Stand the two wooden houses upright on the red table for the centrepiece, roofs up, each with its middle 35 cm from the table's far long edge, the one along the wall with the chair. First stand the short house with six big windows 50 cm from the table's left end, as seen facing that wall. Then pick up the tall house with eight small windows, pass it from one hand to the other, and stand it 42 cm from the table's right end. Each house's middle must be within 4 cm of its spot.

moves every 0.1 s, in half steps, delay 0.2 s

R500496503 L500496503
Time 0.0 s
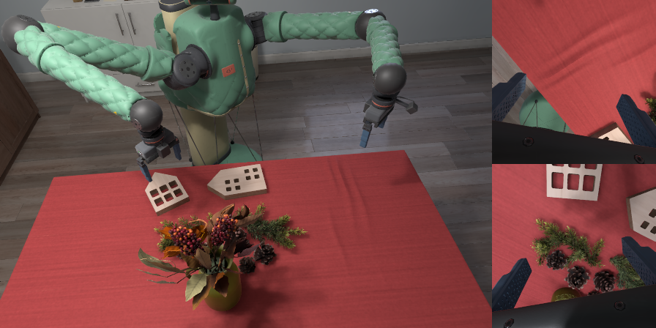C547 R423696434500600500567500574110e322612505 L594691456500600500433500426110e616654580

hold
R499498504 L499494504
Re506498481 L499488504e495496488
Re506492478 L500482503e495490488
Re507488477 L500478503e495488488
Re508488475 L499478504e495486488
Re508486475 L499472504e494480489
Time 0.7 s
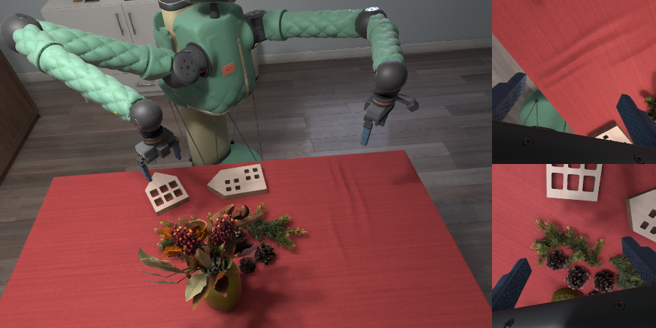C547 R423696434500600500567500574110e322610505 L594688456500600500433500426110e617651580

R500498503e508482473 L500468503e495476488
Re508480473 L500466503e493474486
R499498502e509478471 L500462503e493470486
Re508478470 L499460504e495470488
Re508476467 L499456504e495466488
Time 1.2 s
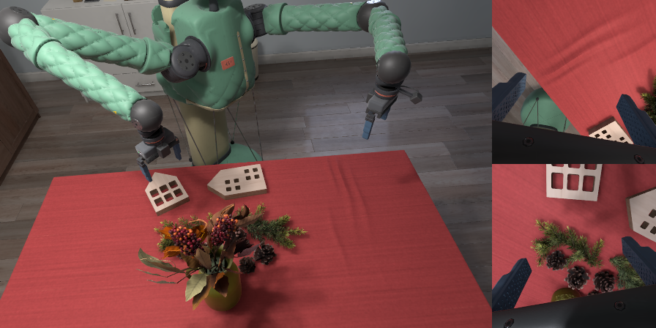C547 R423696434500600500567500574110e322603502 L594680456500600500433500426110e616643580

Re509474465 L500456503e493464486
Re511474467 L500454503e493462486
Re511474467 L499452504e493462486
Re509476465 L499452504e493462486
Re510476464 L500452503e493462486
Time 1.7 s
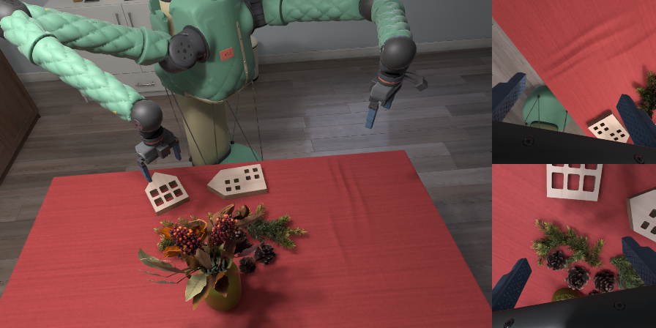C547 R423696434500600500567500574110e323594498 L594668456500600500433500426110e617631580

Re510478464 L500452503e493462486
Re509478465 L499454504e493462486
Re510480464 L499454504e493462486
Re510480464 L500454503e493462486
Re510482464 L500456503e493464486
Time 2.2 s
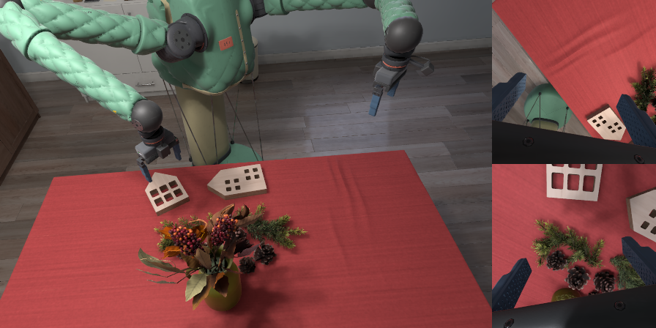C547 R423696434500600500567500574110e325585492 L594656456500600500433500426110e617619580

Re511486467 L499462504e493468486
Re509490468 L499464504e493472486
Re508494470 L499466504e492476485
R500494503e507496471 L500468503e492478485
Re507498474 L500472503e492482485
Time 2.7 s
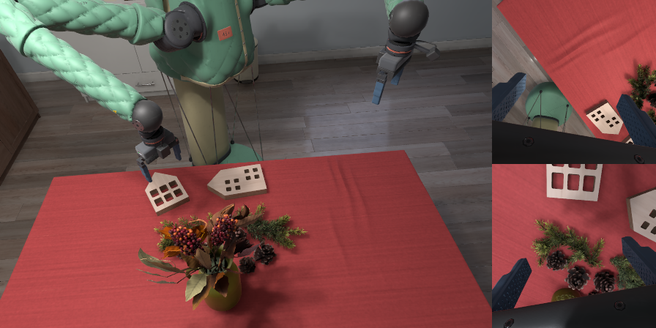C547 R423697434500600501567500574110e326579487 L594647456500600500433500426110e617609580

Re507500477 L499476504e492486485
Re506504478 L499480504e492490485
L499484504e492494485
L499488504e492498485
hold
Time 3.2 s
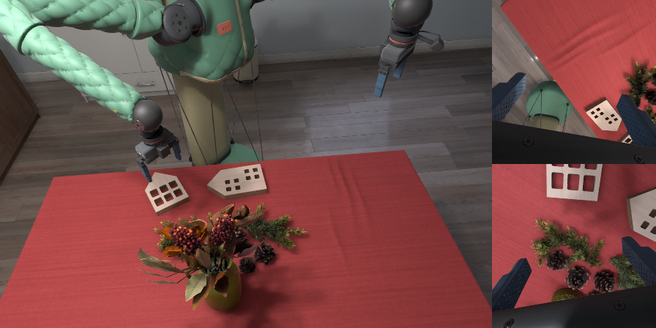C547 R423696434500600500567500574110e327575485 L594641456500600500433500426110e617604580

hold
hold
R490516520497504497491
R477540538492510493477
R468560552490514494500 L499496504
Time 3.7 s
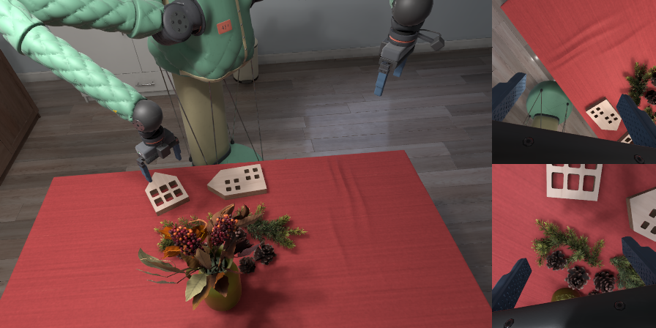C547 R423698435501600500568500573109e327575486 L594641456500600500433500426110e617604580

R463568558488516492484
R462576562488518489500
R463576561488518489494 L500498503
R463576558488516492500e482542487
R464576553488516492500e472560489
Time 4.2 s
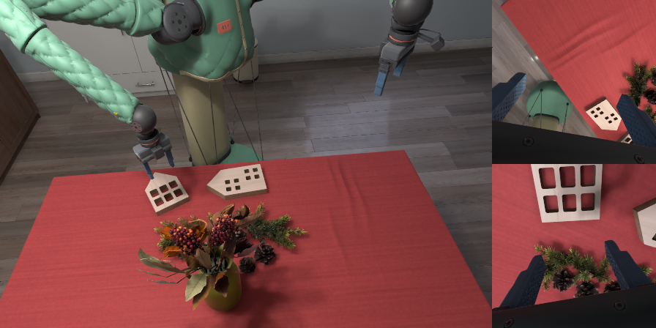C547 R413718450508599488579501562066e325573489 L594641456500600500433500426110e617604580

R465580555489518491500e468576491
R468578552489516491500
R475562544491510495500
R481544534496504499500
R490522518
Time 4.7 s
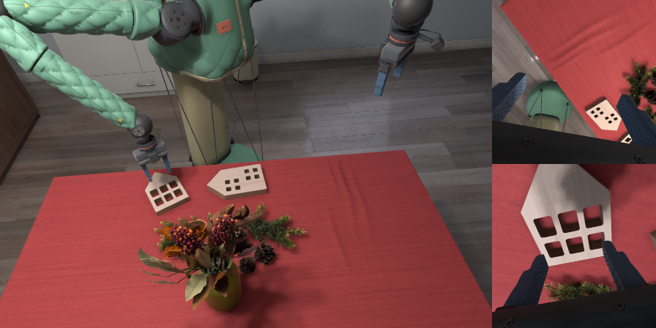C547 R405739463513597478586500550066e317589489 L594641456500600500433500426110e617604580

R498504506
hold
hold
hold
hold
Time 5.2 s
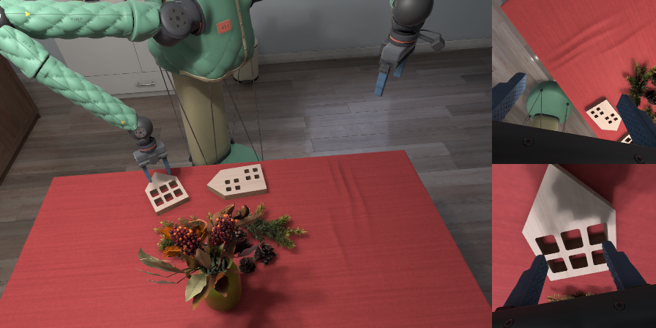C547 R404742465513597477587500550066e316591488 L594641456500600500433500426110e617604580

R497496503
hold
R499496504
hold
hold
hold
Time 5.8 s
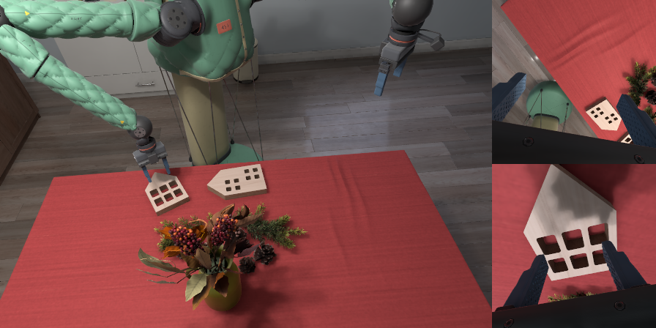C547 R403742466513597478587500550066e316591489 L594641456500600500433500426110e617604580

R503520497
R505542488
R506550487
R505544488
R505538494
R504534495
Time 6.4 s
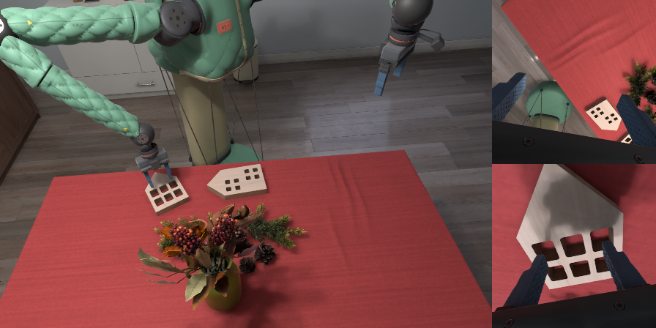C547 R404751463513597478587500550066e318601482 L594641456500600500433500426110e617604580

R505530497
R504528495
R501516498
hold
hold
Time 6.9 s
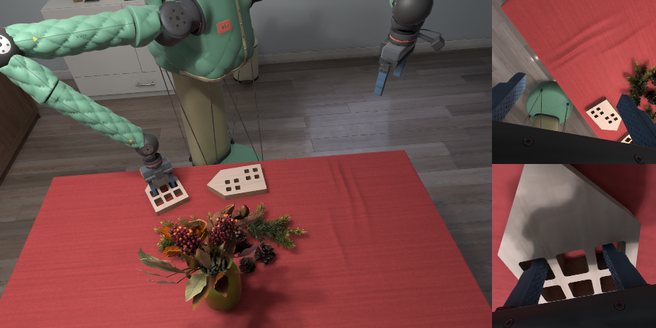C547 R406760461513597478587500550066e320608476 L594641456500600500433500426110e617604580

R500496503500500500460
R500496503500500500460
R500496503500500500460
R499498502500500500460
R499498502500500500490
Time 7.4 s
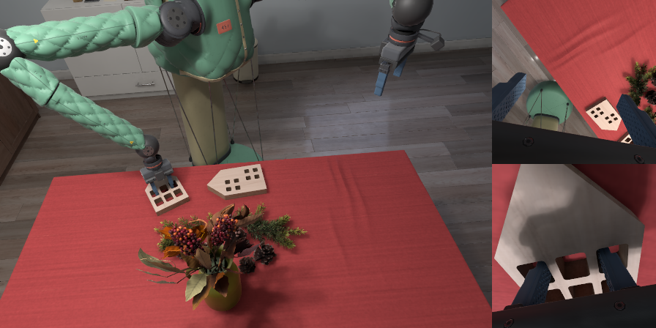C547 R406760461513597478587500550050e320608476 L594641456500600500433500426110e617604580

R500498503500500500490
R500498503500500500490
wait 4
R500494503 L500492503
R500482503e501492496 L500482503e492490485
R497466503e501476496 L499466504e493474486
R497450503e501462496 L499450507e493462486
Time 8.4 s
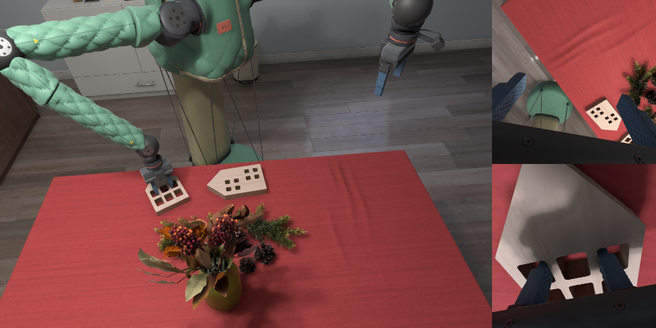C547 R406760461513597478587500550050e319607477 L594640456500600500433500426110e617602580

R499440504e503454497 L499444507e490458484
R502440504e503454497 L499442504e489458482
R500454503e504464493 L500454503e490464481
R499456502e504466493 L502456501e490464484
R499456502e504464493 L500458503e492464485
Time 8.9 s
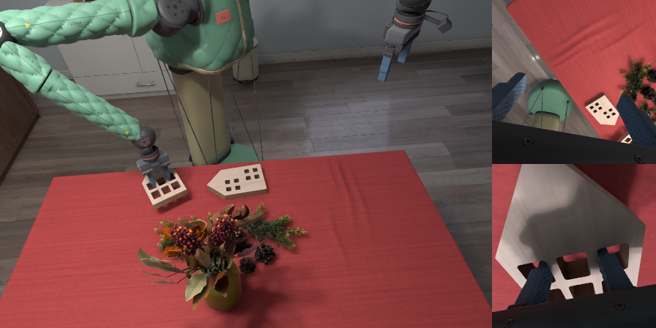C547 R406746461513597478587500550050e319594478 L594627456500600500433500426110e617590580

R500454503e504464493 L499456504e492462485
R500464503e506474487 L499466504e493468486
R500478503e506488487 L499478504e492482485
hold
R499498504
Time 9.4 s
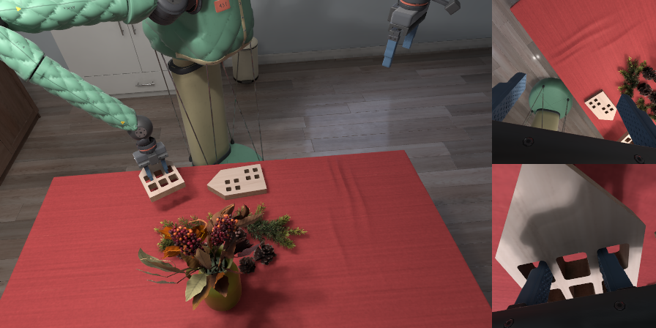C547 R406736460513597478587500550050e319584477 L594617456500600500433500426110e617580580

L500496503
hold
hold
R510480504499496504500
R524456503498492509500
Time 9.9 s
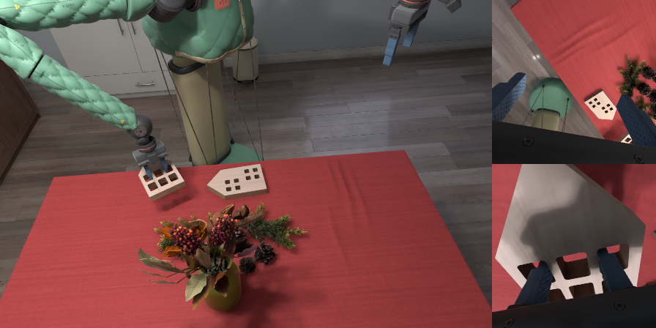C547 R406736461513597478587500550050e319584477 L594617456500600500433500426110e617580580

R550450501500486516500
R578460499501480523500
R598474498500478527500
R602480493499476528500
R602482493499476528500 L499498504
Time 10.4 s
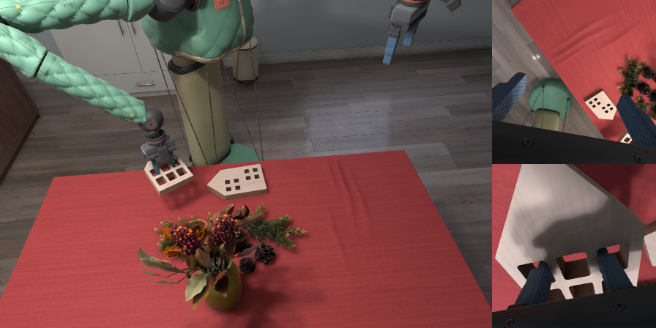C547 R419727460502598479579512561050e325592468 L594617456500600500433500426110e617580580

R603482495499476528500
R603482495499476528500 L499494507
R602482496499474528500
R602480493499474528500e612620442
R603480492499476528500e625608445
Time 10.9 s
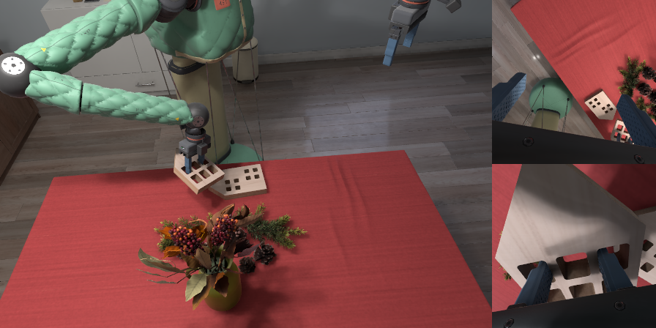C547 R446724457480595478557530577050e345626450 L594617456500600500433500426110e617580581

R603482492499476528500
R603482492499476528500
R587482491497480524500
R568486493498484520500
R549488495498488514500
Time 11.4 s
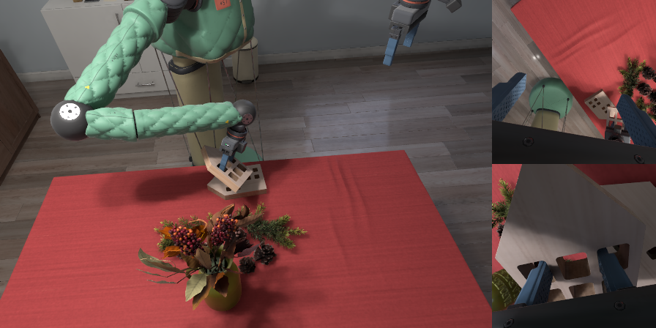C547 R474720454462588471529541587050e378649439 L594617456500600500433500426110e617580580

R545488494499488513500e572504481
R548488491499488513500e586474472
R556488488501488514500e596456467
R559488488500486516500e599454469
R561486485500486516500e603450473 L502498504
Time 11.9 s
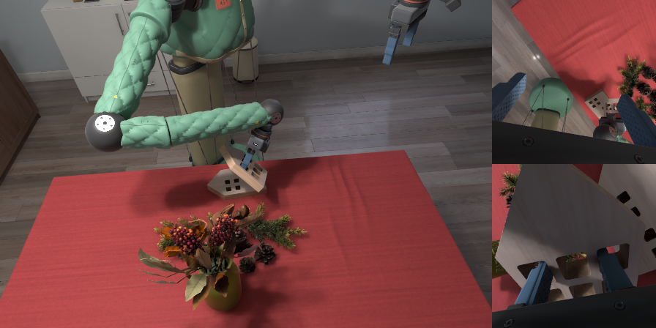C547 R489717451453582466512544589050e399647432 L594617456500600500433500426110e617579581

R569486478500482518500e616450480
R583482469500480524500e634442484
R589482459500478527500e640442492
R592482450500476527500e638442501 L499496504
R588484442499474528500e639426508
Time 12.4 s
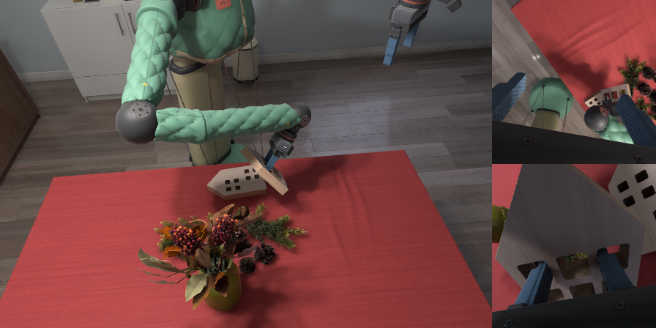C547 R508715443444572458488543589050e430632427 L594617456500600500433500426110e617579581

R582484434498474527500e644410518 L497496503
R573486423499476526500e628420524
R565486414500476527500e604460527
R556490408500476527500e585488527
R549496408500474527500
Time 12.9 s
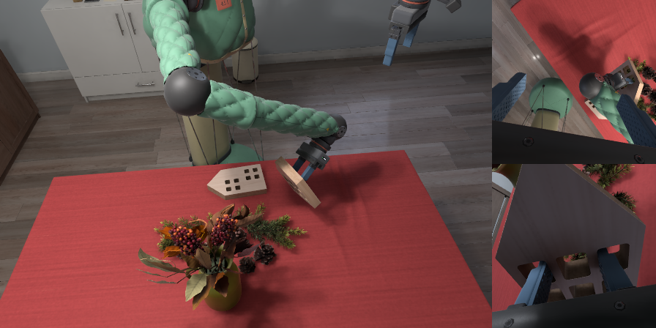C547 R531712423438556445457535583050e461612430 L594617456500600500433500426110e617579580

R543500402499474528500
R536502401499474528500e557530523
R527508399500474527500
R516514397499474528500
R505518398499474528500e531546516
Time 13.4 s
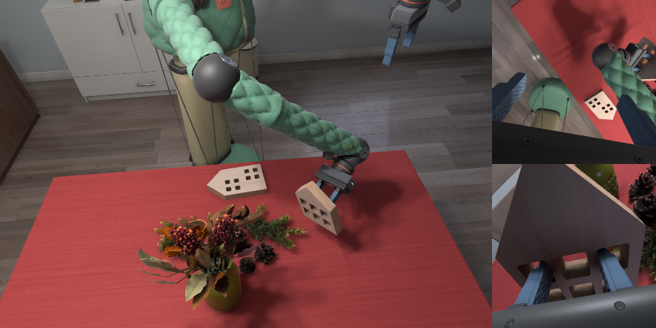C547 R543712395440540431432519571050e475612435 L594617456500600500433500426110e617579580

R496522395500474527500e508572507
R486528400500480521500e487592502
R478532404499486513500e486596504
R476538415499492507500e495592512
R478544431e514588520 L500496506
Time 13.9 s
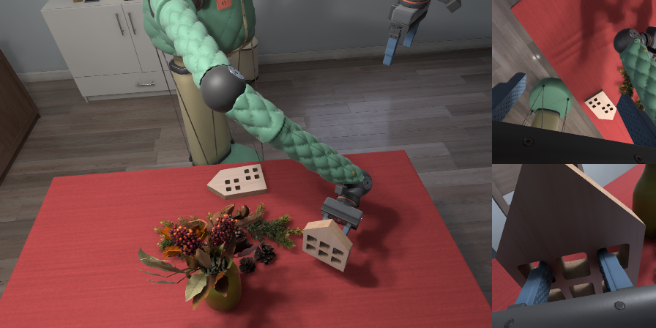C547 R543718366447527420417501555050e473625435 L594617456500600500433500426110e617579581

R486552456
R491560476
R495562496 L500498506
R495552503
R493532505
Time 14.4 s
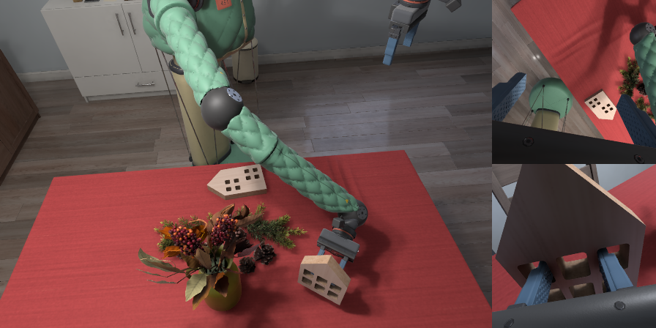C547 R540732352448525418415500553050e475641439 L594617456500600500433500426110e617579581

R495512506
hold
L499496504
hold
R500498503
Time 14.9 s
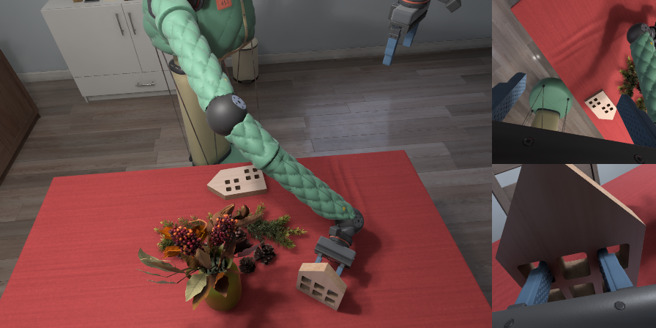C547 R539738352449526418415500553050e476644440 L594617456500600500433500426110e617579581

R499502502
R497504503
R496504505
R499504504
R498492506
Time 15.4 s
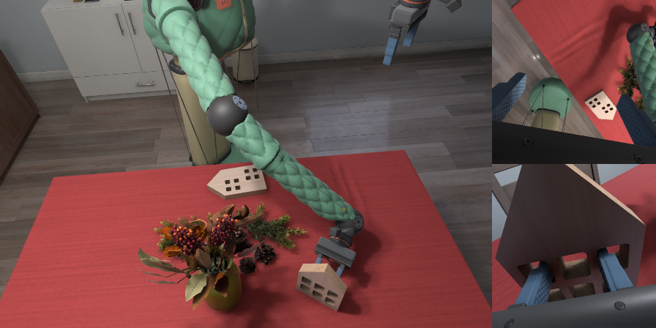C547 R540740352449526418415500553050e476646441 L594617456500600500433500426110e617579581

hold
R499494502
hold
hold
L499496507
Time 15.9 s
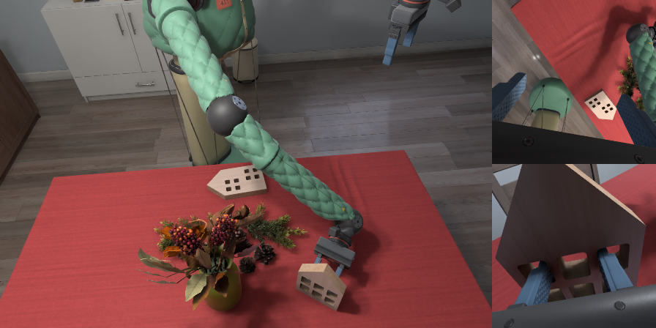C547 R539740352449526418415500553050e476646441 L594617456500600500433500426110e617579581

R497494503500500500514
L495508514497506495500
L492524527494514489500
R508490518 L490538539489518485500
R521484537 L489544546486522482500
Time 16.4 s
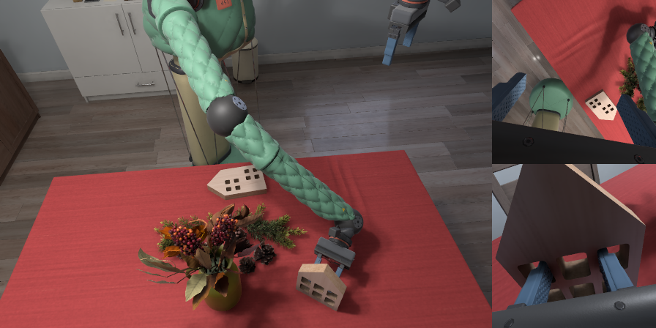C547 R539740352449526418415500553064e476646441 L593619458503600499431501428110e619580584

R527480551 L488546548486524480500
R525478556 L486546546486524480500e522520538
R517474566507498498500 L484546545486526480500e521522537
R505470576515494498500 L484546545486526480500e521524540
R496464587522490496500 L482548545486524480500
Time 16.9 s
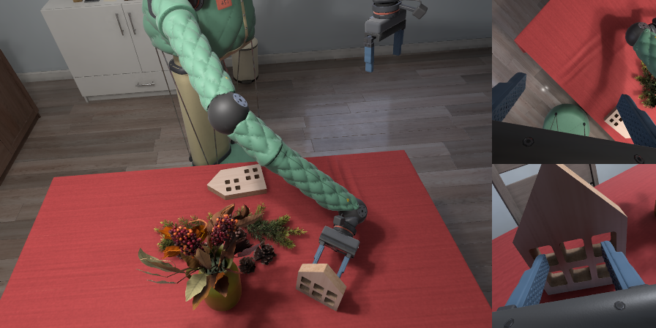C547 R545736363449527418415500553064e476641439 L590632469518597484417506444110e627584598

R490462593528488495500e456456475 L482546545487524481500
R491460598532486494500e455456476 L482548545487524481500
R491460601532486494500e452462479 L483550544486524480500
R487464600531486495500e456472483 L481550539486524480500
R480466602532486494500e455476484 L480554538486526480497
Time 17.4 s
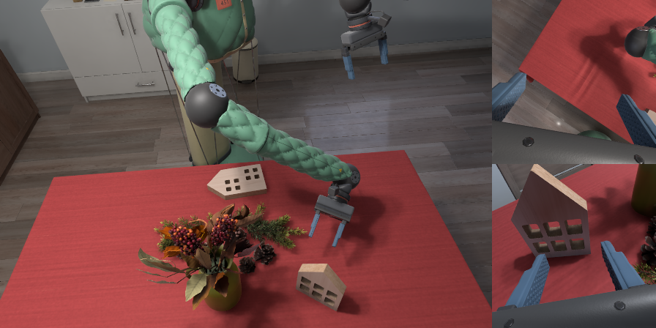C547 R544727387460548422409493542064e459626431 L586646481531589465409517463110e632588610

R470474598531488495500 L477550536486524480500
R460478598532488494503 L475552534486524480493
R448486595532486494500 L472554532486526480500
R438492592532486494504 L471554530486526480495
R430500585532486494500e424498492 L468552528486524480500e508544515
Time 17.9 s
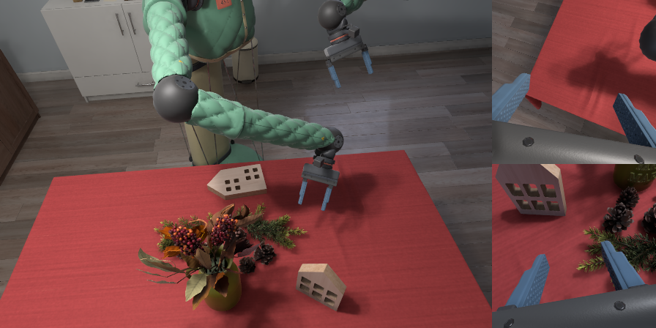C547 R537720414473571435404489527067e439620426 L580661490536576446407532482101e636598619

R424506580531486495503e419498495 L469554526486524480494e504548514
R420512573532486496500e409504497 L469556523486524480500e505552510
R414516568534486495500e402508502 L467558522486524480494e501556511
R411518563532486494500e398506507 L466554518486526480500e499554507
R410522560532486494505e399506512 L464556516486526480494e502560510
